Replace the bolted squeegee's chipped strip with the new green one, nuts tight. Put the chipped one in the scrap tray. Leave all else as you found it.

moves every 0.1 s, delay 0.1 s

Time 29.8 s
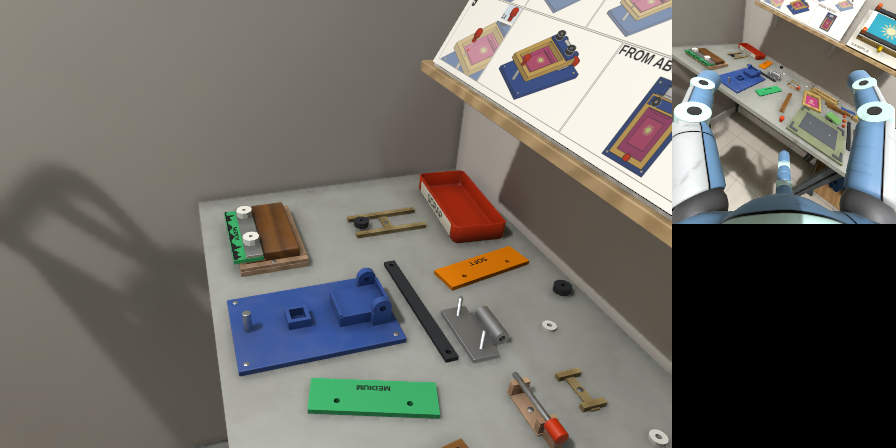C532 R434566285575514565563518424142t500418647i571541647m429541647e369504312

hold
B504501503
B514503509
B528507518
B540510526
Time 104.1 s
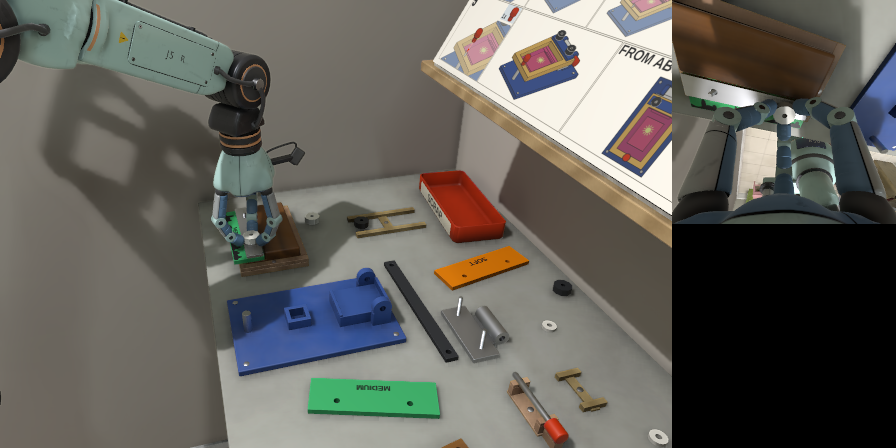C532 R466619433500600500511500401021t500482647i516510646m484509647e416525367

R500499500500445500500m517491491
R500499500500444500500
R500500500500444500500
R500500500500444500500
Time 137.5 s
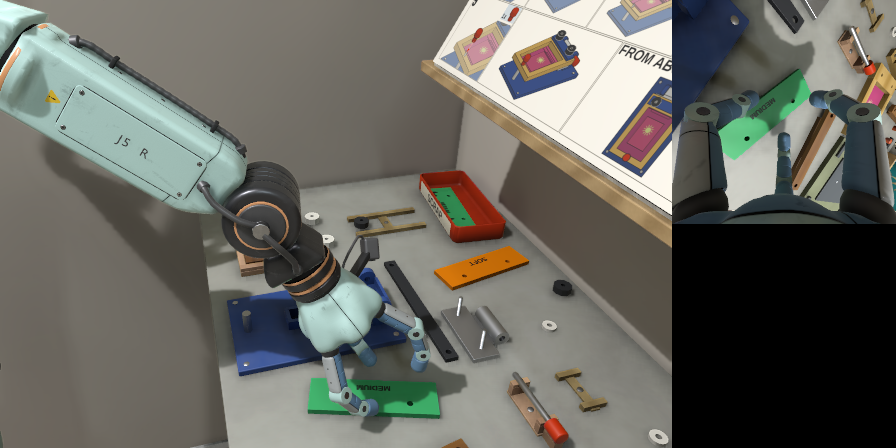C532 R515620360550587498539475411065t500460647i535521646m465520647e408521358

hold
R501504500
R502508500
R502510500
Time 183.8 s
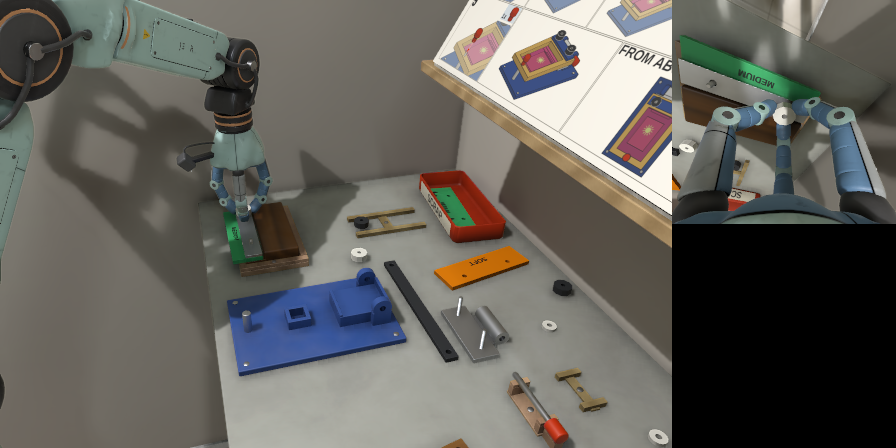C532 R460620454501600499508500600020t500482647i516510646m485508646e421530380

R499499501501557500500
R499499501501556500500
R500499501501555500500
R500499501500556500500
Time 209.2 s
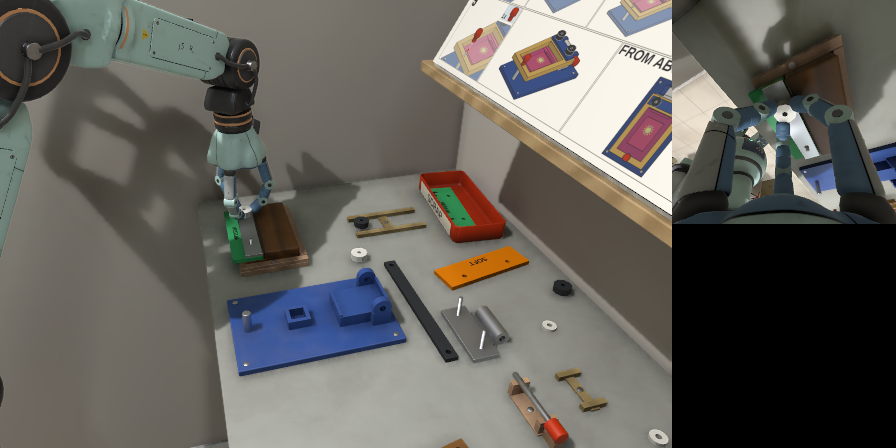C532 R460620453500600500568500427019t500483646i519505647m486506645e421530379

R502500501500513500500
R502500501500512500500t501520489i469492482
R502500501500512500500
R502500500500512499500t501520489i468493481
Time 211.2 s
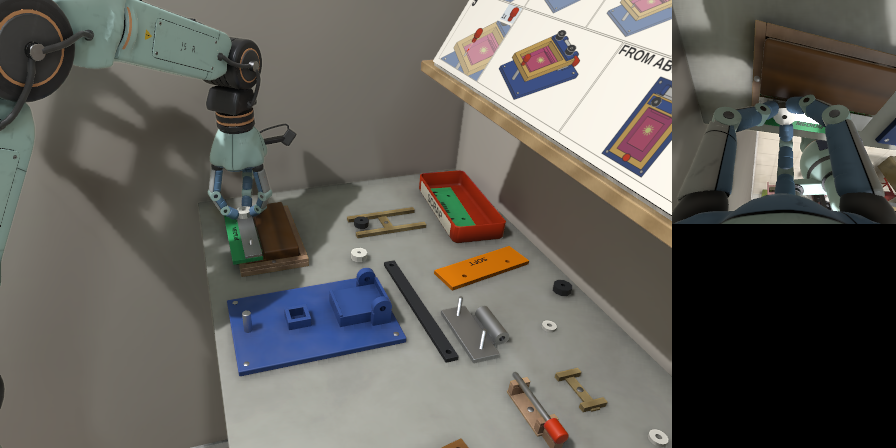C532 R461620454500600500494500400018t500484645i516502645m485512646e421530380

Rt501511495i479502491m513481490
Rt500502499i496501499m502496499
Rt500498500i501501500m499501500
Rt500496500i503503500m497501500
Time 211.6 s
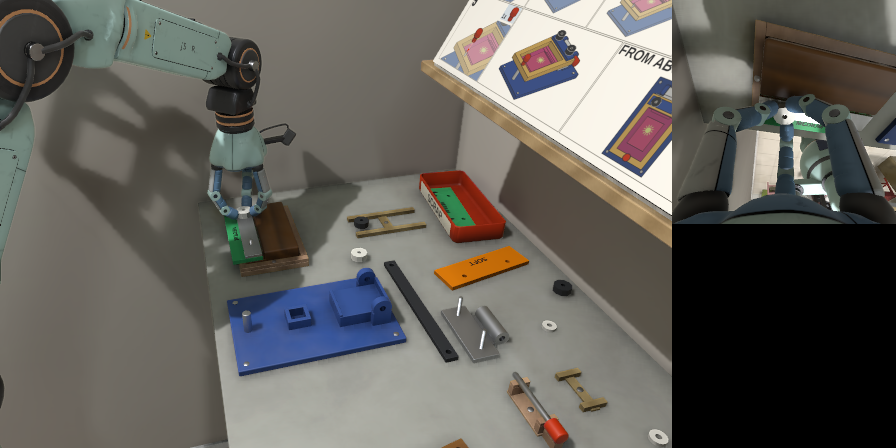C532 R460620454500600500494500400020t500483646i517502646m485513646e421530380

R500496499t500492500i507507500m492502500
R500487499500500500500t500487500i511511500m487503500
R505482498500492500500t500490500i509512500m491502500
R516487494500477500500t500494501i504508501
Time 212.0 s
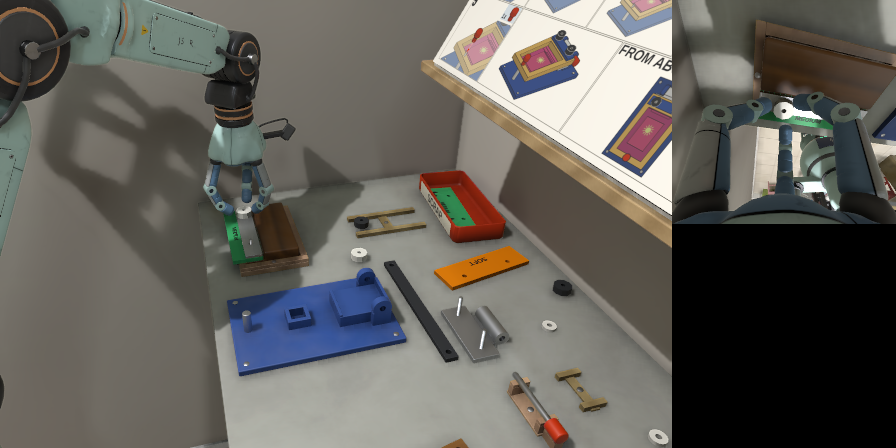C532 R461616454500600500495500400039t500473646i525509646m476516646e421530379

R524494490500464500500m499499501
R526498489500459500500
R527499489500458500500m501499500
R527499489500458500500
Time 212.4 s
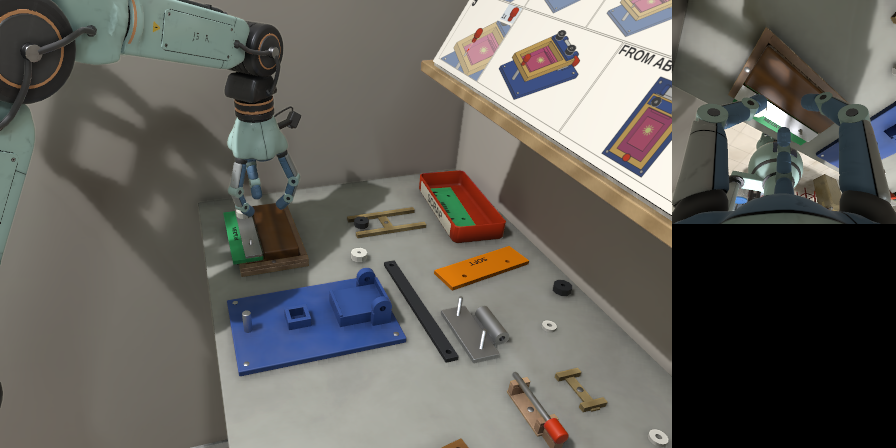C532 R471613449500600500546501411046t500470647i527515647m473515647e422530378

R527500489500457499500
R527500489500458499500
R527499489500458499500
R526500489499458499500
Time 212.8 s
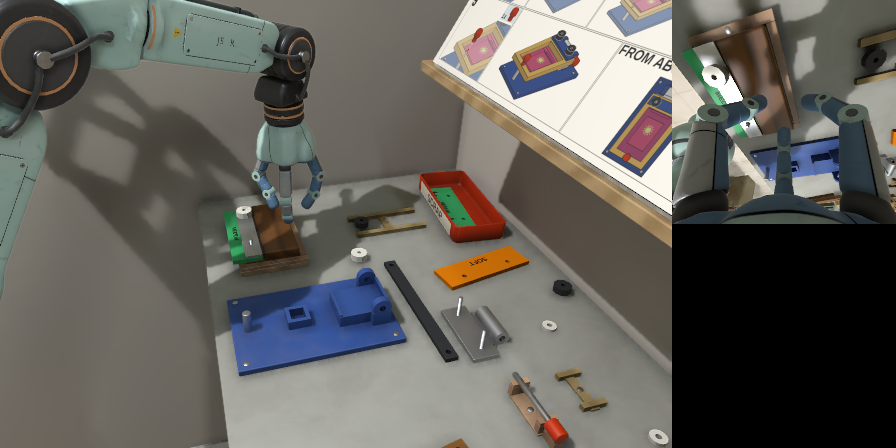C532 R484613443500600501593500464045t500470647i527515647m474515646e427532378

R525502489499458499500
R525503490500458500500
R526504489499457500500
R526506490499457500500
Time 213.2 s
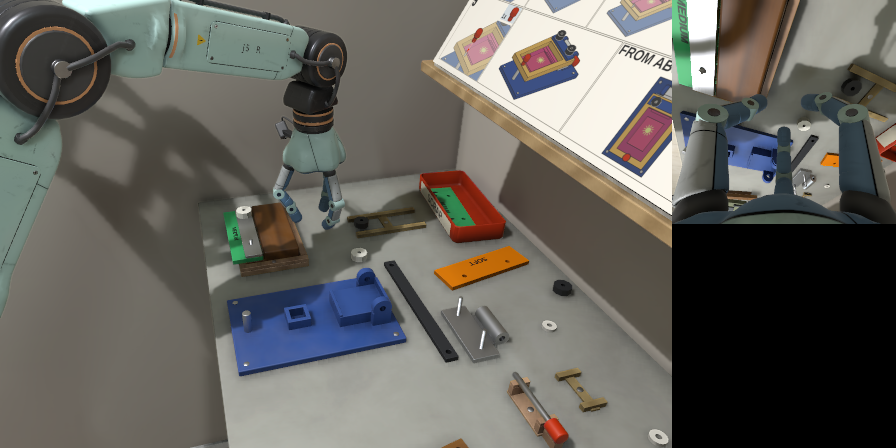C532 R494614439500600501598500520045t500470647i527515647m474515646e430534379

R525507490499458500500
R524508490499459500500
R522508491500462500500
R518507493500469500500
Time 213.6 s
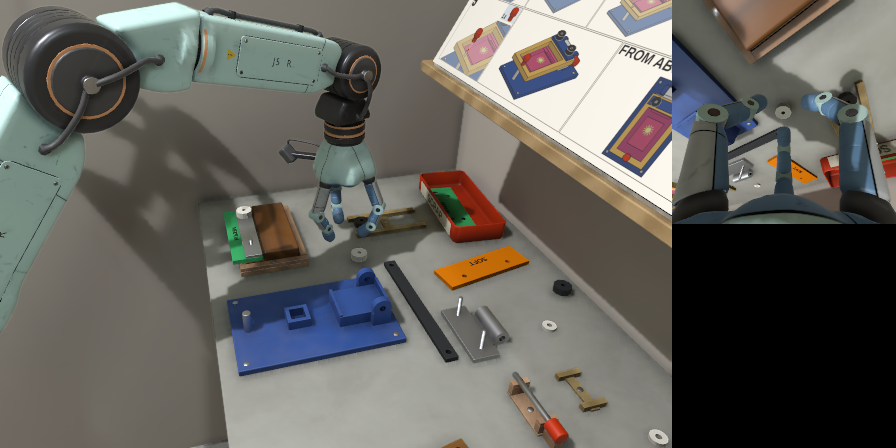C532 R506618434500600500563500578045t500470647i527515647m474515646e438539381

R512504495500478500500
R505502498500490499500
hold
R500499500500500500500
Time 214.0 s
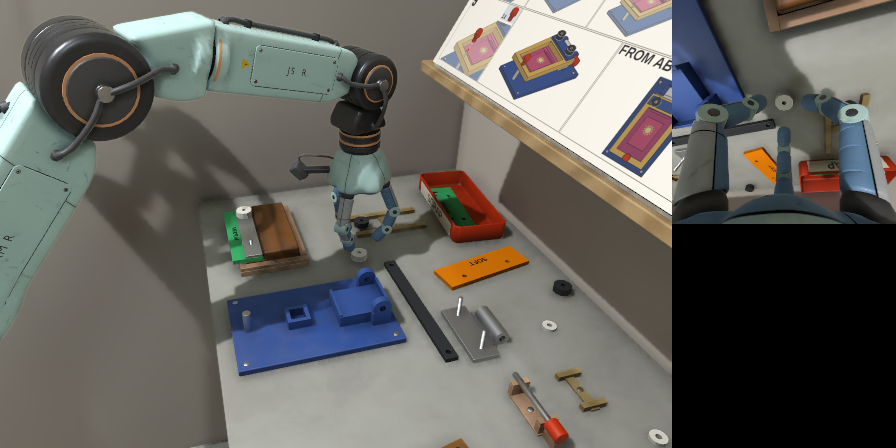C532 R509619432500600500546500589045t500470647i527515647m474515646e440540381

R500499500
hold
R500503500
R501508500
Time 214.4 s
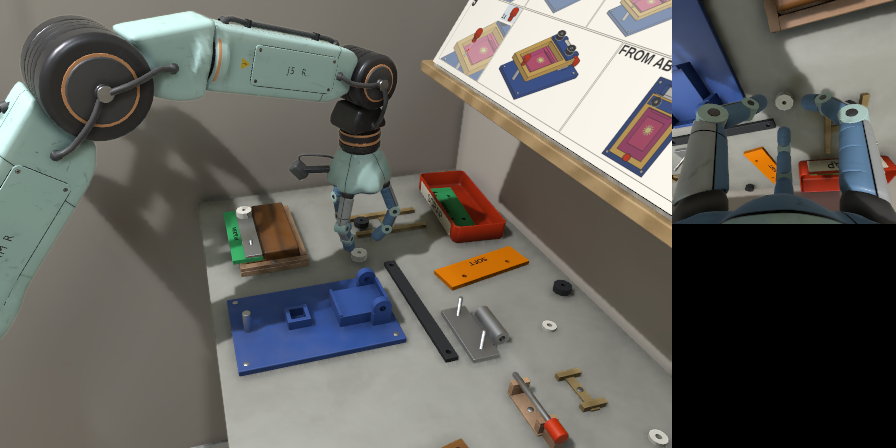C532 R509619432500600500546500589045t500470647i527515647m474515646e440540381

R502513500
R502516500
R502516500
R501513500
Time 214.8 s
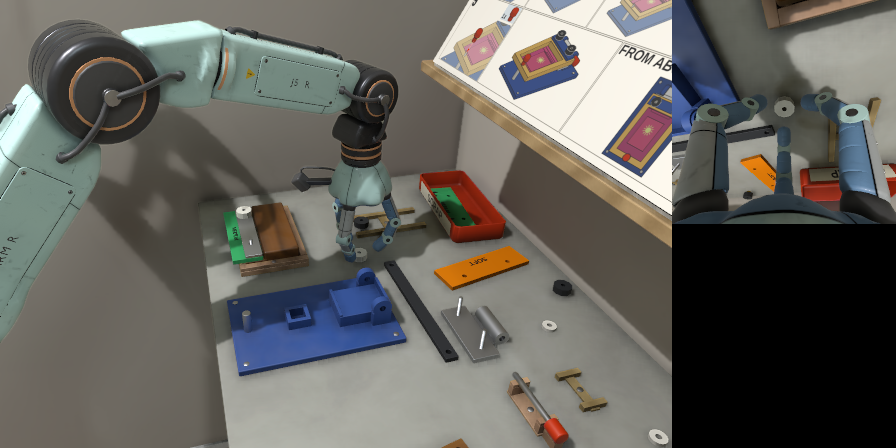C532 R510626432500600500546500589045t500470647i527515647m474515646e441542382

R500509500
R499505500
hold
hold
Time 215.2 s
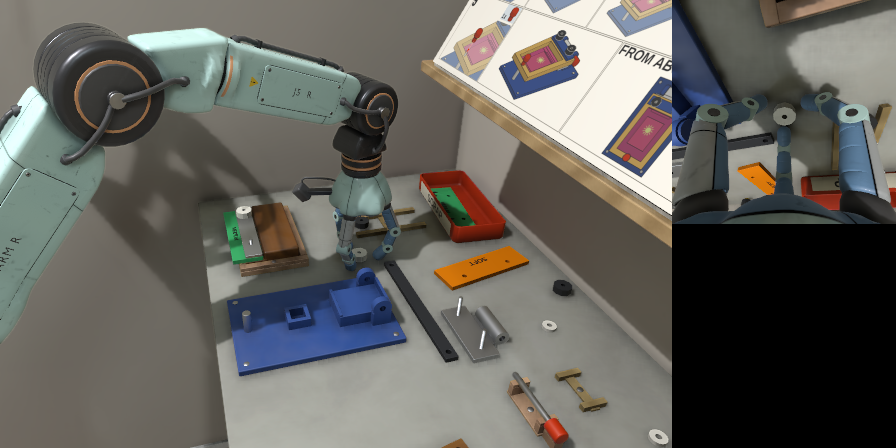C532 R510628432500600500546500589045t500470647i526515647m474515646e442542382

Rt500504500i497498500m503498500
Rt500506500i496498500m504498500
Ri496498500m504498500
Rt500506500i496498500m504498500
Rt500506500i496498500m504498500
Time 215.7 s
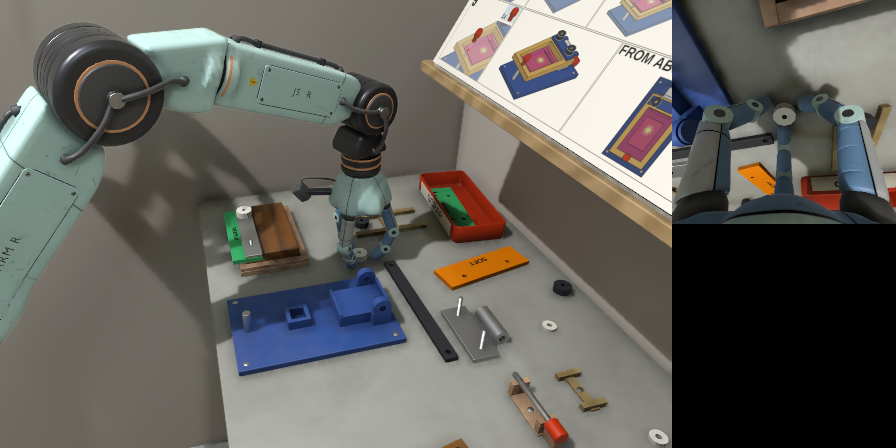C532 R510628432500600500546500589036t500475647i523513647m478513646e442542382

Rt500506500i496498500m504498500
Rt500506500i496497500m504498500
Rt500506500i496497500m504497500
Rt500506500i496497500m504497500
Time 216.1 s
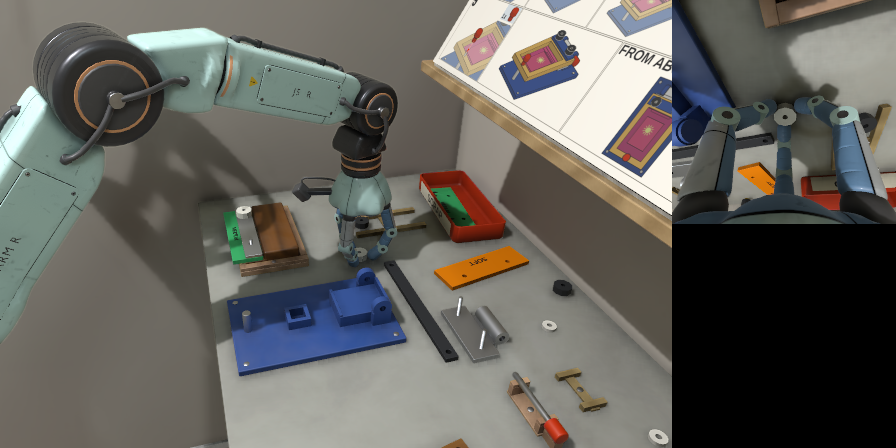C532 R510628432500600500546500589024t500483647i518511647m482511647e442542382

Rt500502499i498499499m502499499
Rt500506497i492495496m508495496
Rt500511494i486492492m514492492
Rt500514493i483490491m516490491
Rt500513493
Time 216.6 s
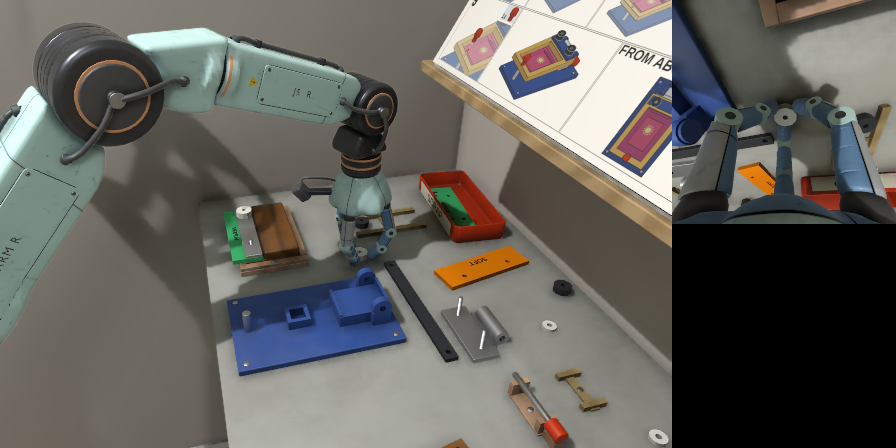C532 R510628432500600500546500589021t500484647i517510646m483510646e442542382

Ri485491492
hold
Rt500512494m516491491
R500499500
R500492500
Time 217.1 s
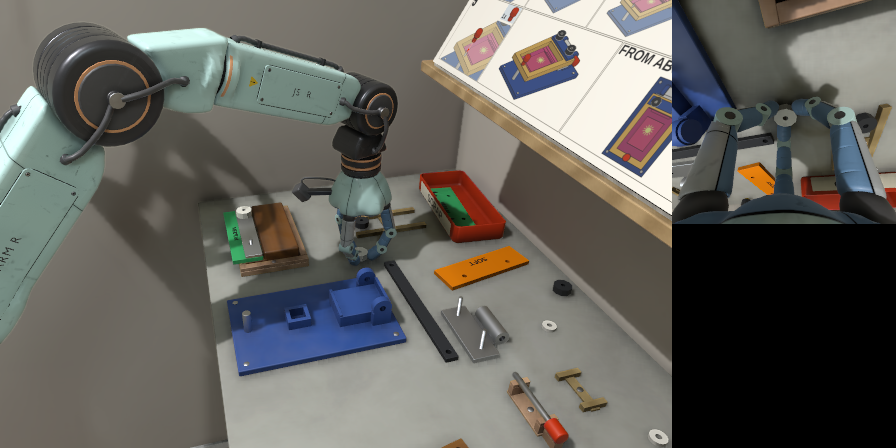C532 R510628432500600500546500589020t500485646i516510646m483510646e442542382

R500483500
R496473500500494500500
R491466500499486500500
R482474500499471501500
